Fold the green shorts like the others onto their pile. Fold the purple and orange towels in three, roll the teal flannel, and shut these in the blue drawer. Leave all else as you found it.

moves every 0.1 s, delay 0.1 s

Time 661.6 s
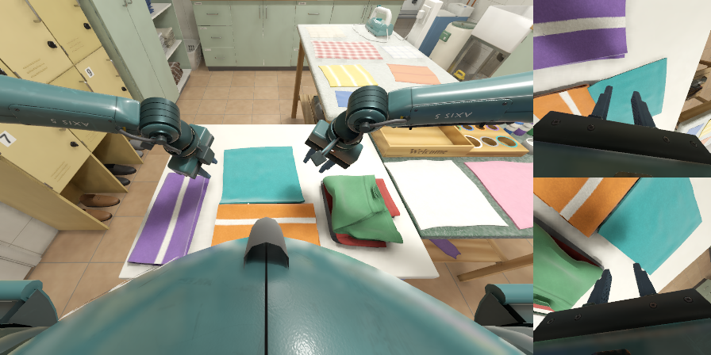C552 R531597343480594528415469543044e606521298 L460600343512594532534466588038e391518296 E500552

R500497507503482495500e496495502 L497498508500505502500
R500497508503482495500e497498502 L497498508500505502500
R500498507503482494500e496498503 L498498507500505502500
R500498507503482494500 L498498507500505502500
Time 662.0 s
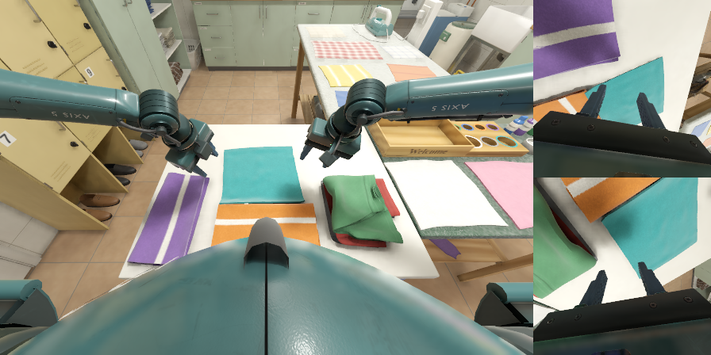C552 R531596346480594527405475518056e605520299 L458599346512594531541467585055e391517297 E500552

R500498507503482495500 L498499507500506502500
R500499508503482495500 L498499507500506502500
R499499507503482494500 L498499508500505502500
R499499507503483494500 L498499507500505502500
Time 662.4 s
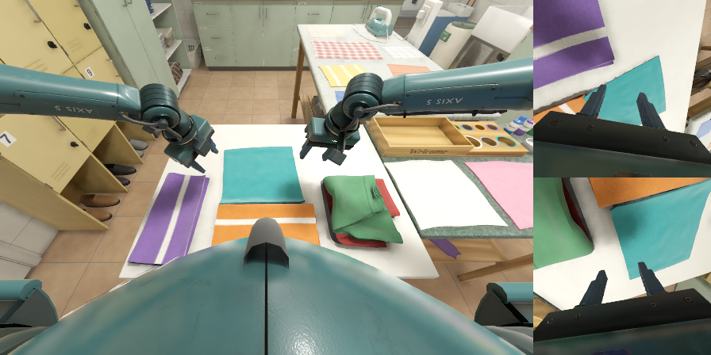C552 R531596349481595526402483491056e603520300 L458598349512595530549468581055e392517297 E500552

R500499507503483495500 L498499507500505502500
R500499507502482495500 L499499507500505502500
R500499507502482495500e495498503 L499499507500505502500
R500499507503482494500e494496503 L499500507500505502500
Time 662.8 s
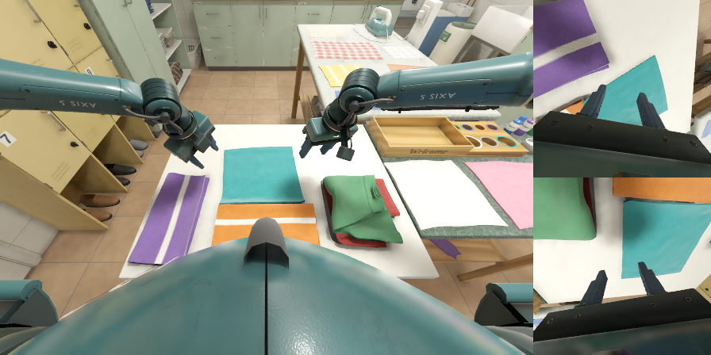C552 R531596352482595525406492466056e601520302 L457598352511595529556470577055e393517298 E500552

R500499507503482494500 L499500507500505501500
R500499507503482495500 L499500507500505502500
R500500507503482495500 L499500507500505502500
R500500507503482495500 L500500507500506502500e505497503
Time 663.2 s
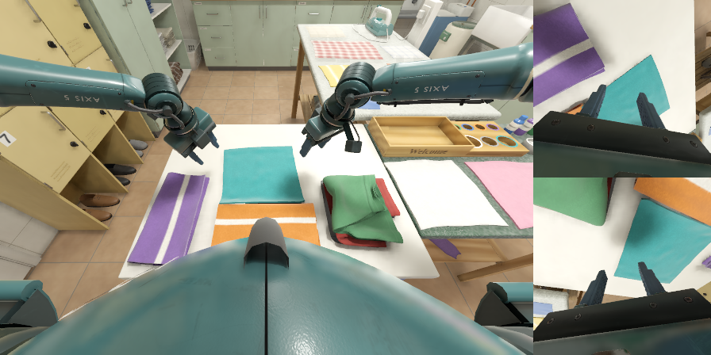C552 R531595355484596524418501443056e599518303 L457598355511595528562471573055e394517299 E500552

R499500507503482495500 L500500507500506501500
R499500507502482495500 L500500507500505501500
R500501507502482496500 L500500506500505501500
R499501506502482496500 L500501507500505502500
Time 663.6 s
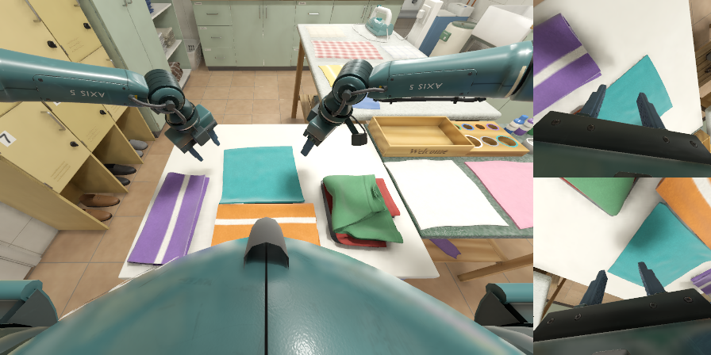C552 R531595358484596524436509424056e598519304 L456597358511596527568473568055e396516300 E500552

R499502506503482496500e496501503 L500501507500506502500
R499502506503482496500e495499503 L500501506500506502500
R500502506502482496500 L500502506500505501500
R499502506502482496500 L500502506500505501500
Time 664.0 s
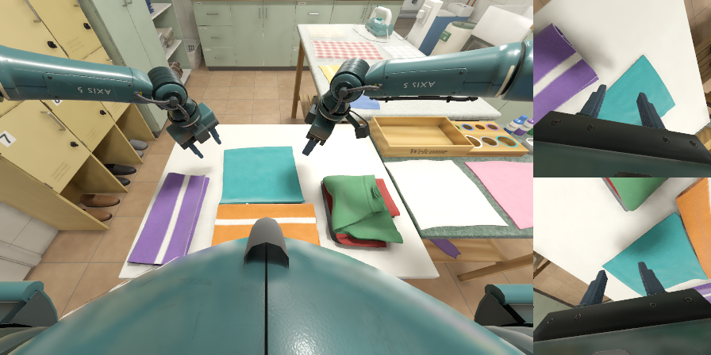C552 R531596360484596523459515410056e596520305 L456598361511596526574475562055e397517301 E500552

R499502505502483496500 L500502506500505501500
R499501503502489497500 L500501504
hold
R500500501
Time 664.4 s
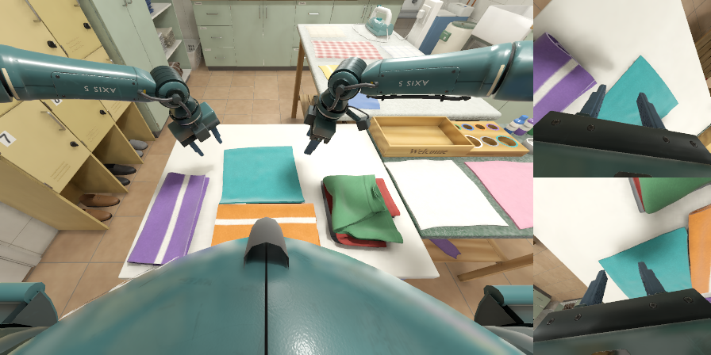C552 R531596362484596522481519404056e595521306 L456599363511596525578476557055e398518302 E500552

hold
R500500501500499500500 L500500501500501500500
R499501502500493498500 L500501503500503501500
R499503504501486497500 L500502505500504501500
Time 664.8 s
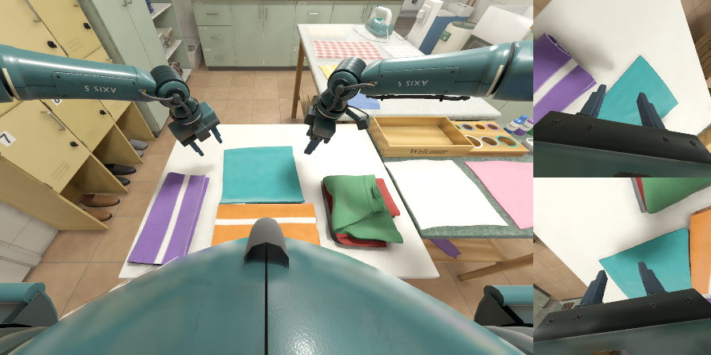C552 R531596363484596523482520404056e595521306 L456599363511596525579476557055e398518303 E500552

R499504506502482496500 L500503506500505501500
R499503506503481496500 L501503506500506501500
R498503506503482496500 L501502506500506502500
R498504506502482496500 L500502507500505502500
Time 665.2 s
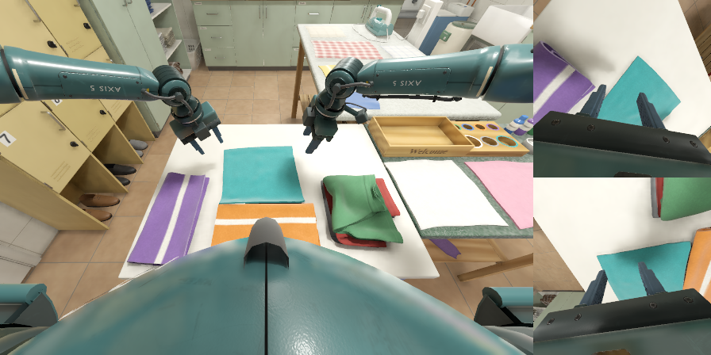C552 R530598365484596521505522403056e593523308 L456600365511596524583477551055e400520304 E500552

R499504507502482495500 L500503507500505501500
R499503507502482495500 L500504507500505501500
R498503507503482496500 L500503507500505501500
R498504507503482496500e494501503 L500503506500506502500
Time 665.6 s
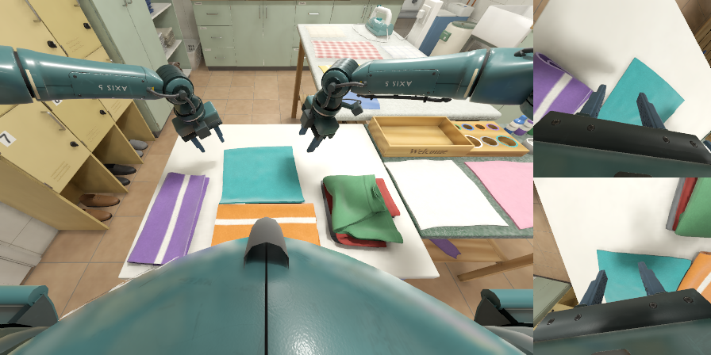C552 R530599368485597520532524408056e591524309 L456601368511597523587479545055e401521305 E500552

R498505507502482496500e492501504 L500503506500506502500
R498504508502482496500 L500504507500506501500
R498504507502481496500 L500504507500506501500
R498504508502481496500 L501504507500506502500
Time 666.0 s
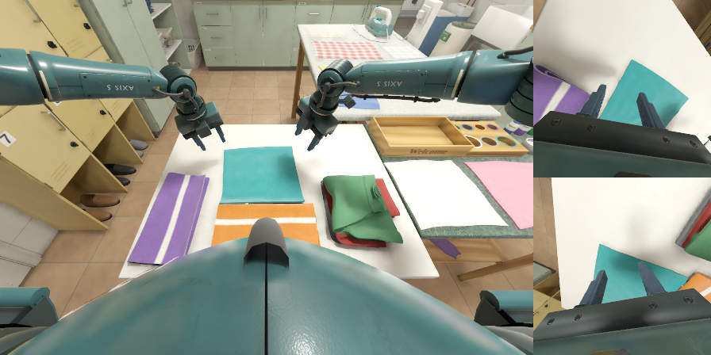C552 R529601371486597520556524421056e588526311 L456602371511597522591481537055e403523307 E500552

R497505508502482496500 L501504507500507502500
R497506509503482496500 L501504507501507502500
R497506509503482496500 L502505507501507502500
R496505509502482496500 L503505507500508502500
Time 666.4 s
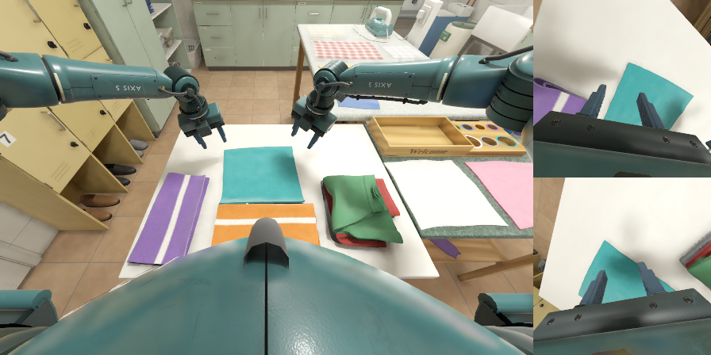C552 R528603374486597519576523439056e585528312 L457604374510597522595484528055e406525308 E500552

R495506509502482496500 L504506507500508501500
R495507510502481496500 L504507507500507501500
R495508510502481496500 L504507507500507502500
R495508510502482496500 L505507507500507502500
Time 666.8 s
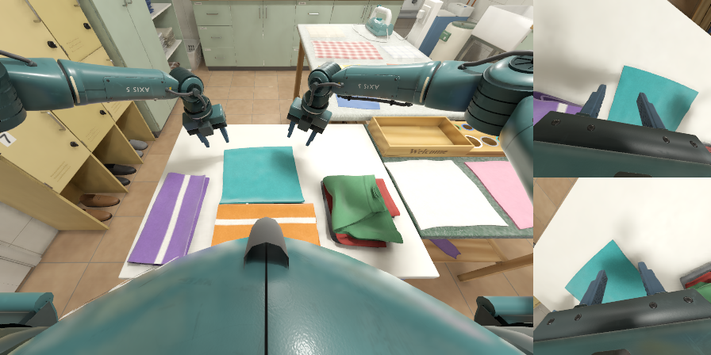C552 R526606378487597518591519463056e580531314 L458606377510597521597486518055e409527310 E500552

R494508510503482497500 L505507507501508502500
R493508510503482497500 L505508507501508501500
R494509510503482496500 L505508508501507501500
R494509510502482496500 L506508508500507502500
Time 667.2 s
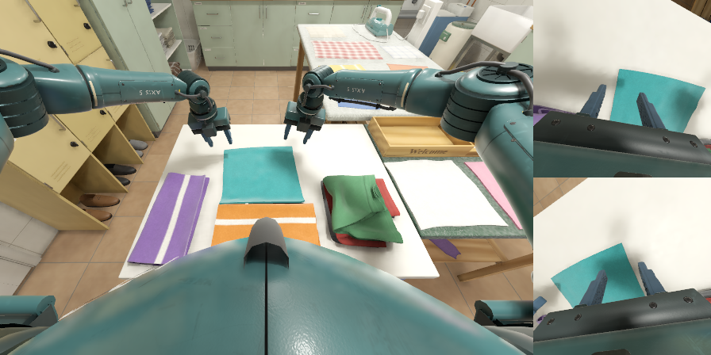C552 R524609382487598518598515488056e575535316 L460610380510598520599489507055e413530312 E500552

R495509510502483496500 L505508507500507502500
R495507510502485497500 L504507506500506502500
R495506507502488498500 L503505504500505501500
R497504505501492498500 L503504503
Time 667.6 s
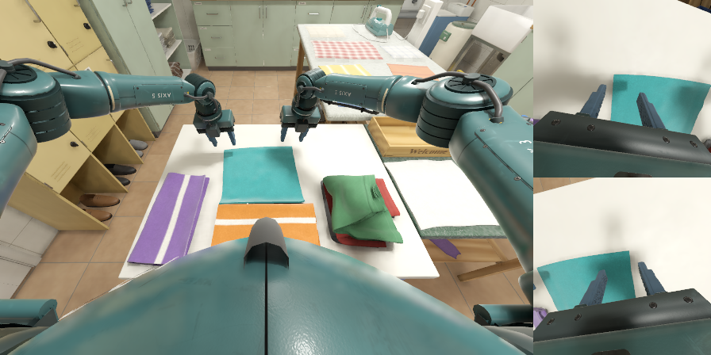C552 R522613387488598518599509513056e568539317 L462613383509598519600491497055e417534314 E500552

R499502502501496499500 L501502502501501500500
hold
R500500500
hold
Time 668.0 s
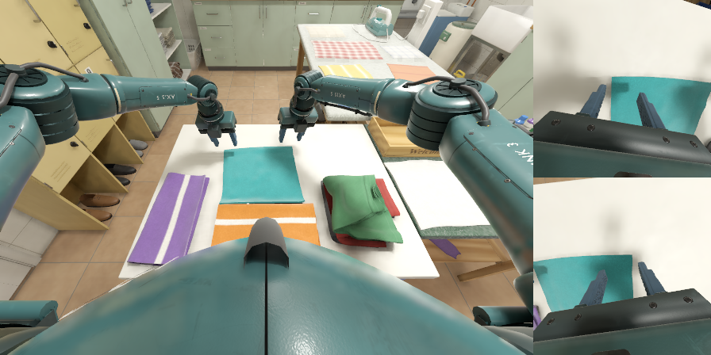C552 R521614388488598518597508521056e566540317 L463614384509598519599492494055e418535314 E500552

hold
R500502501 L500502501
R500505502 L500505502
R500508502500501500500 L499508503
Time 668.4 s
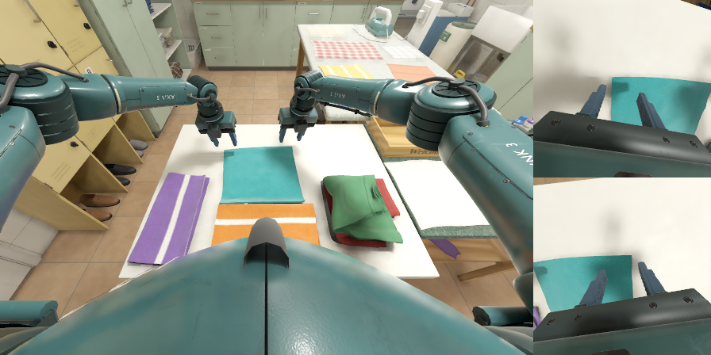C552 R521614388488598518598508521056e565541317 L463614384509598519599492494055e419535314 E500552

R500510503 L499510503500500501500
R500512504500502499500 L499511503
R500513504 L499512504500500501500
R500512503500501500500 L498512505
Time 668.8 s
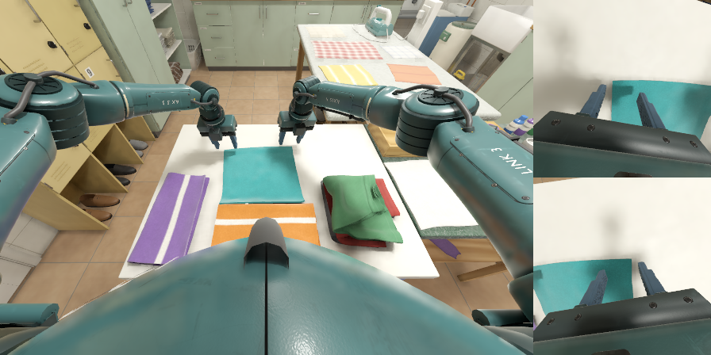C552 R521619389490598518598507519056e562543317 L462618385508598519600493494055e420538315 E500552

R500511503500501500500 L499511504500499500500
R500509502500501500500 L499508503
R500506502500501500500 L499506502
R500503502 L499503501500500501500
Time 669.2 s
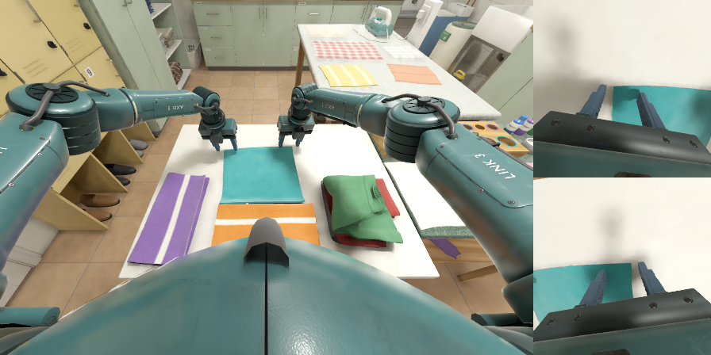C552 R521623391490598518598507518056e559547317 L462623387508598519600493495055e423541315 E500552

hold
hold
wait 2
R500502500 L500502501
R500503500 L500503501
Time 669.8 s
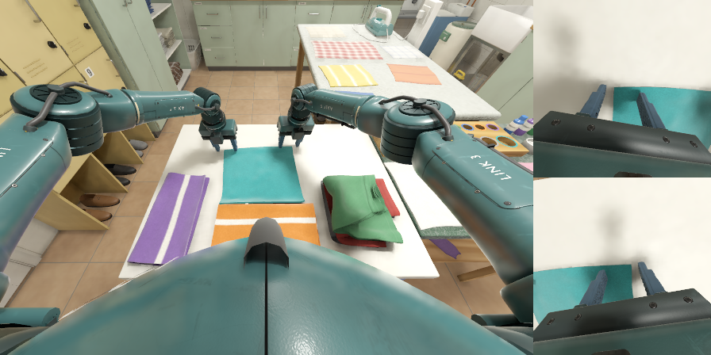C552 R521624391490598518598507517056e558548317 L462623387507598519600494495055e424541315 E500552

R500505499 L500504500
R500504499 L500504500
R500504500 L500505500
R500504500 L501505500500500499500
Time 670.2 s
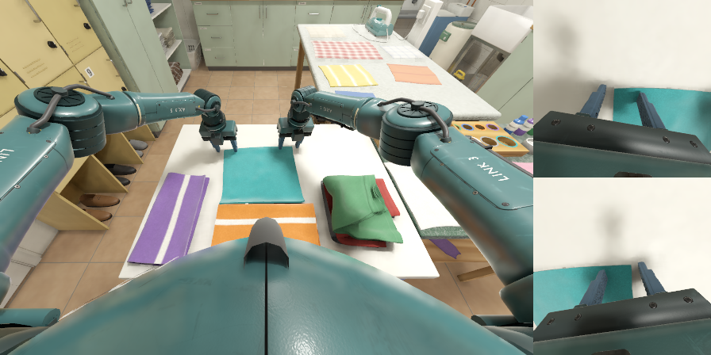C552 R521625391490598518598507517056e557549317 L462624387507598519600494495055e424542315 E500552

R500504500501501500500 L501504500
R500500500500500500500 L500500500500500500500
hold
hold
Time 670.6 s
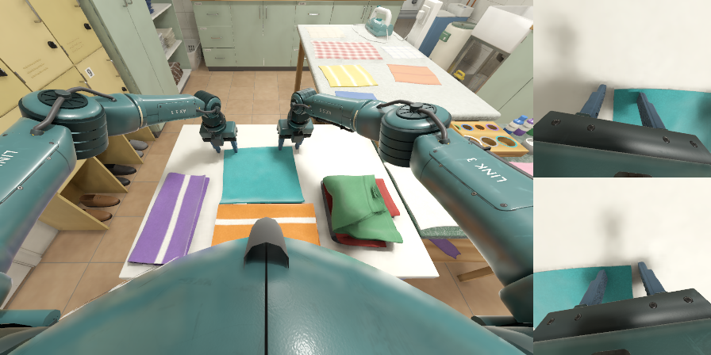C552 R521626391490598519598507517056e557549317 L462625387508598519600493495055e424543316 E500552

R500499500
hold
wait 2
R500501500 L500501500
R500502500 L500502500
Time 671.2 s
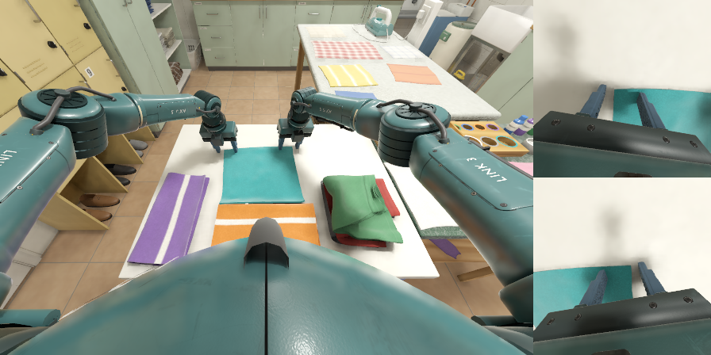C552 R521626391490598518598507517056e557549317 L462625387508598519600493495055e424543315 E500552

R500503500 L500503500
R500503500
R500504500
R500504500500501500500
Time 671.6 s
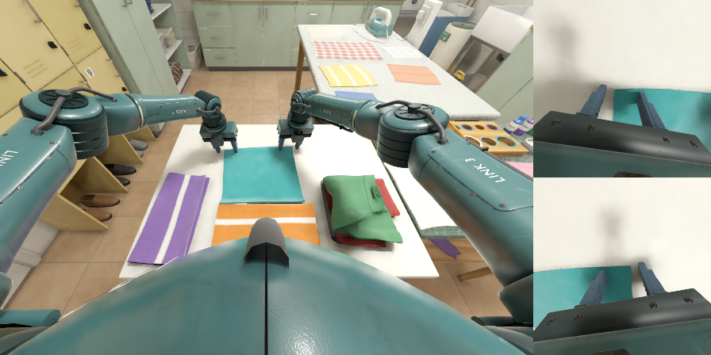C552 R521626391490598518598507517055e557549317 L462625387507598520600493495055e425543316 E500552

hold
R500504500500500500500
hold
hold
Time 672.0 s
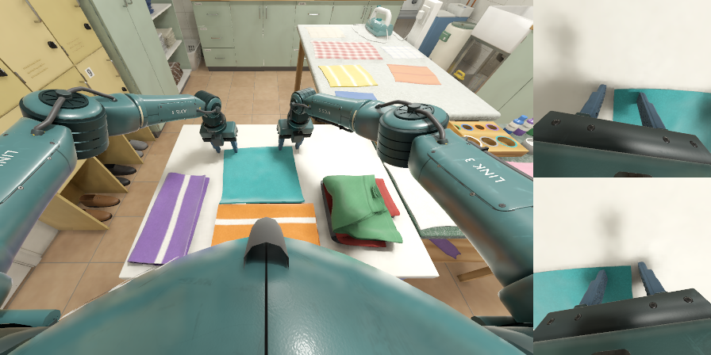C552 R521626391491598519598506517055e557549317 L462625387507598520600494495055e425543316 E500552

R498504500500500501487 L502503500500500499487
R495504499499500502500 L505503499500499498500
R493503499 L507503499
L506503499499500498500
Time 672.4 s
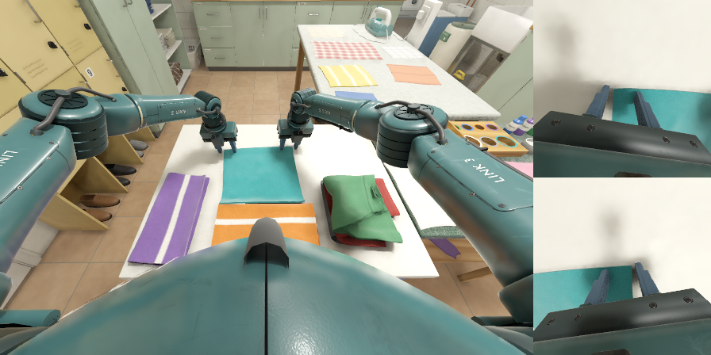C552 R521626391490598518598507516044e557549317 L462625387508598520600493496043e424543316 E500552

R495503499500499501497
R496503499 L504503500
hold
hold
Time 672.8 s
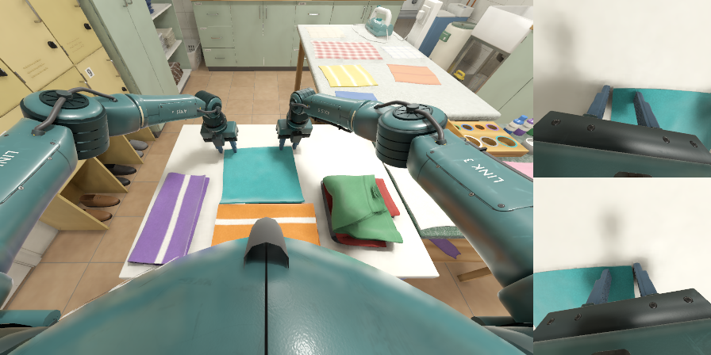C552 R520626391490598519598507517041e556549317 L463625387508598519600492496043e425543316 E500552

hold
R496503499499500502490 L505503500500500498486
R493503498499500504500 L508503500500500497500
R493503498499500504496 L508503499500500496500
hold
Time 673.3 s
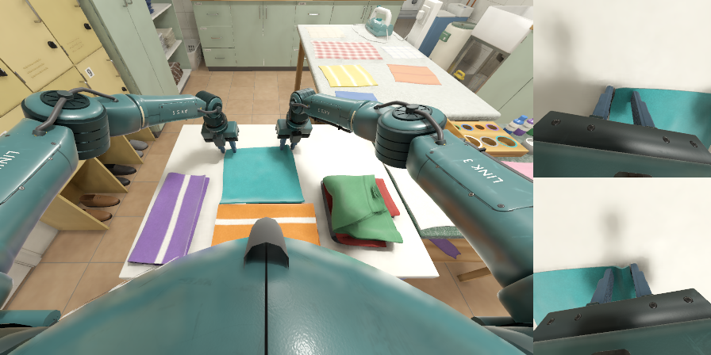C552 R519626391488598518598509517032e556550317 L464625387509598519600491496030e425544316 E500552

R495504499 L503503500
R496504499
hold
hold
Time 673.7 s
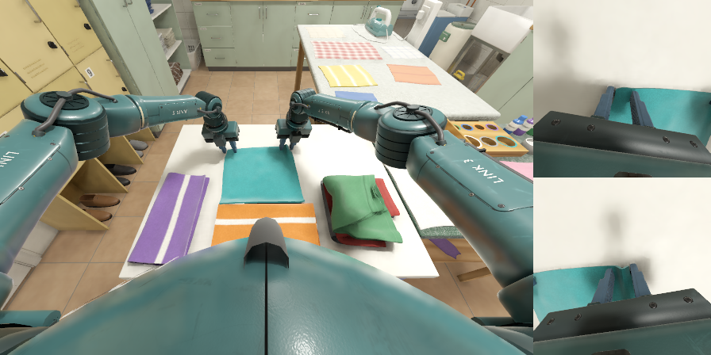C552 R519626391487597518598510516029e556550317 L464625387511597520599490496029e425544316 E500552

hold
R495504499500499502490 L505503500499501498490
R492503498499499504490 L508503500499501496490
R492503498499499504490 L509503499499501495490
R494503499 L505502500500501497495
L503503500
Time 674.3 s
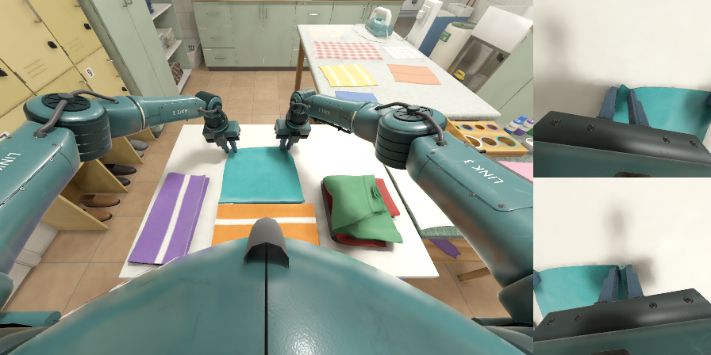C552 R517626390484597517598513517015e557550317 L466625387514597519599486495020e425545316 E500552

L501503500500500499500
hold
hold
R498503500500500501503
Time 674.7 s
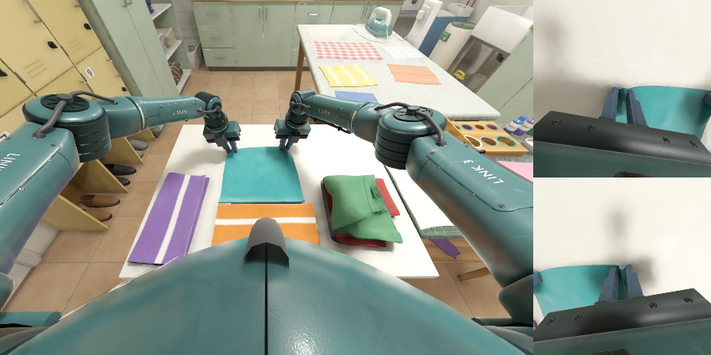C552 R517626390483597517598514517015e556550317 L466625387516597519599485495016e424545315 E500552

hold
hold
R499503500499500501497
hold
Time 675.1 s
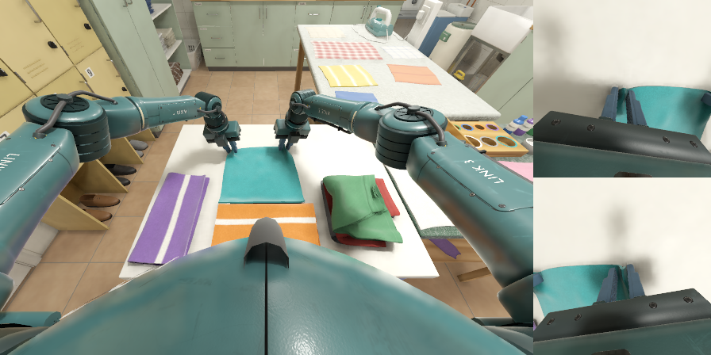C552 R516626390483597517597514517018e557550317 L466625387516597519599485495016e424545315 E500552

hold
hold
R497503500500500502492 L502503500500500498492
R495503499499500505492 L504502500500500495492
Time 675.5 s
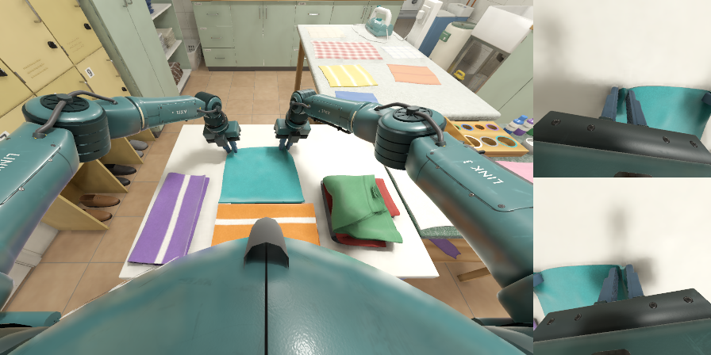C552 R516626390482597517597515517012e556551317 L466625387516597519599485495016e424545315 E500552

R495503499499500506500 L505503500499500494492
hold
hold
L502503501500500499500
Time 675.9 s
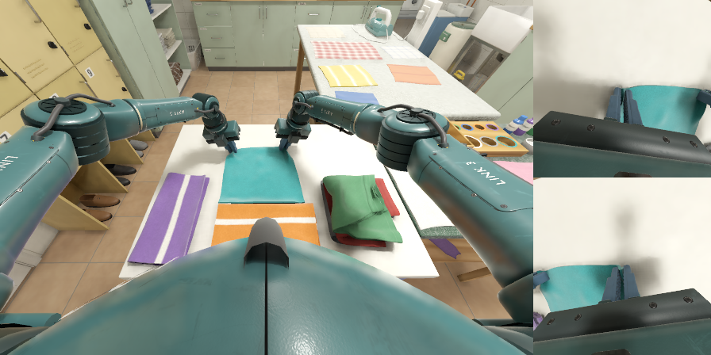C552 R516626390477596516597520517008e558551316 L467625387521596518598480495007e423546315 E500552

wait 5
R498503500
hold
hold
hold
R497497499499499502500 L502497500500500498500
R497490498499499504500 L502492499500501496500
R500481497499499506495 L500483499500501494495
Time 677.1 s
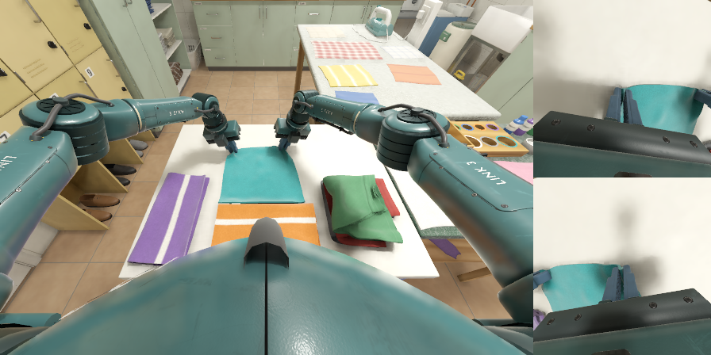C552 R515626389475596515596522517007e558551316 L468625386523596518597478495006e423546314 E500552

R500475496498499508500 L501477497499501492500
R500472495496501511500 L501473497498500489500
R499471494494502514500 L500473496496499487500
R500471494494503515500 L499471496496499485500
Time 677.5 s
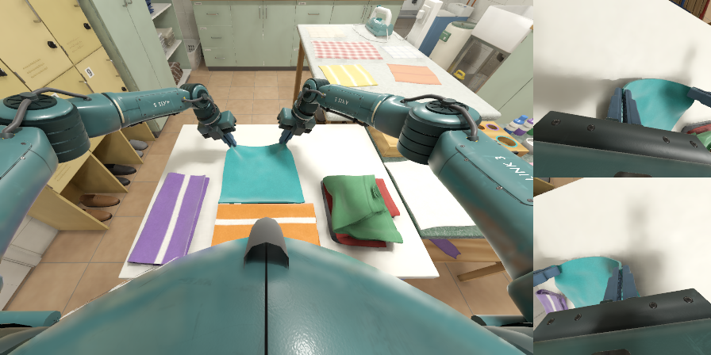C552 R515615388463592512592535516004e566548316 L468615385535592516594465495004e417544313 E500552

R500472493494503515500 L500471495496499485500
R501475493493503514500 L500474495495499485500
R501477494493503514500 L500477495494498485500
R500478494492504514500 L499479495493497486500
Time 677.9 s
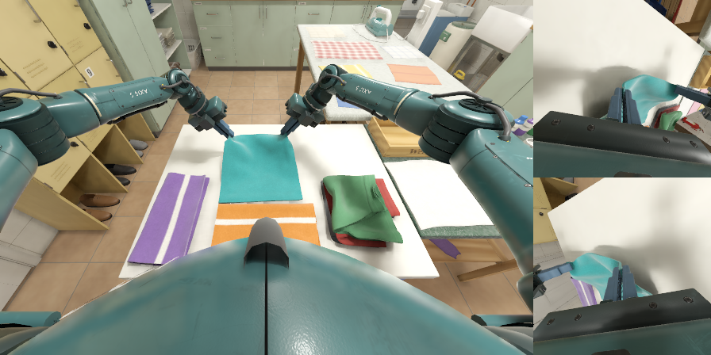C552 R515604385446584506584554508004e574546315 L468604383553584511584446499004e410543310 E500552

R500479494492504514500 L500479495493497486500
R500480494492504513500 L500479495493497486500
R500481494492504513500 L500480495493497486500
R500481494492504513500 L500482495492497487500
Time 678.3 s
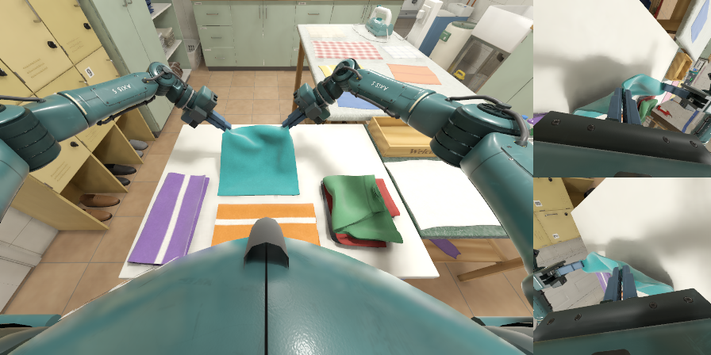C552 R515595382431572501572569496004e580547313 L468595381569572506572431509004e406544308 E500552

R500482495492504514500 L499482495492496487500
R500482495492505514500 L500482495493496486500
R500483494491505513500 L500483495493497486500
R500483495492504513500 L500483496492497486500
